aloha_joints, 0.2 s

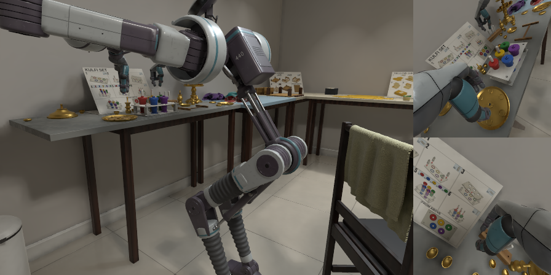R joints 145 56 -109 102 75 -59 48, 827 -285 984, -1 1 -100, 100 5 -1, 14, tips 21 34 153, 23 82 154, 8 55 92. L joints 148 68 -106 137 79 -57 38, 565 163 975, 0 0 -100, -80 60 0, 57, tips 21 -19 153, 34 -97 154, 9 -97 155. Torso joints 325. Base. Camera -550 932 1047, 60 -77 -24, -79 -61 0
[2.588, 1.194, -1.852, 2.400, 1.381, -0.999, 0.660, 0.48, 0.021, -0.019, 0.153, 0.034, -0.097, 0.154, 0.009, -0.097, 0.155, 2.537, 0.983, -1.903, 1.777, 1.312, -1.038, 0.846, 0.12, 0.021, 0.034, 0.153, 0.023, 0.082, 0.154, 0.008, 0.055, 0.092, 0.325, 0.000, 0.000, 0.000]

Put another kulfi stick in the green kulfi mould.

[2.589, 1.193, -1.851, 2.399, 1.383, -1.000, 0.660, 0.48, 0.021, -0.020, 0.153, 0.033, -0.098, 0.154, 0.009, -0.096, 0.155, 2.522, 0.989, -1.908, 1.670, 1.336, -1.004, 0.758, 0.12, 0.021, 0.034, 0.153, 0.023, 0.082, 0.154, 0.008, 0.055, 0.092, 0.324, 0.000, 0.000, 0.000]
